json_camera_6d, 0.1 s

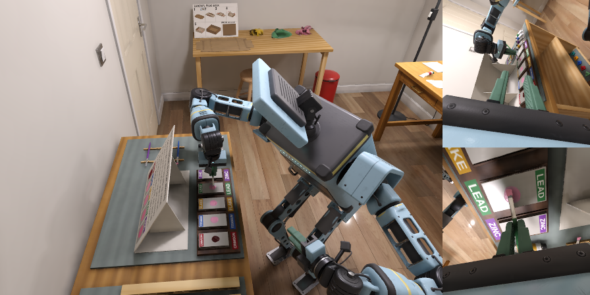R -37 109 1276, 0 65 76, -100 5 -5, 8. L 219 269 906, -42 -39 82, 23 83 51, 28. Base. Camera 972, -1 -78 -63
{"right": {"position": [-0.037, 0.109, 1.276], "rotation": [0.069, 0.761, -0.645, -0.998, 0.049, -0.048], "gripper": 0.008}, "left": {"position": [0.219, 0.269, 0.906], "rotation": [0.876, -0.407, 0.257, 0.234, 0.827, 0.512], "gripper": 0.028}, "base": [0.000, 0.000, 0.000]}

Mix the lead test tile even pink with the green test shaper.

{"right": {"position": [-0.048, 0.105, 1.282], "rotation": [0.069, 0.761, -0.646, -0.998, 0.050, -0.048], "gripper": 0.005}, "left": {"position": [0.219, 0.268, 0.907], "rotation": [0.876, -0.407, 0.257, 0.234, 0.827, 0.512], "gripper": 0.028}, "base": [0.000, 0.000, 0.000]}
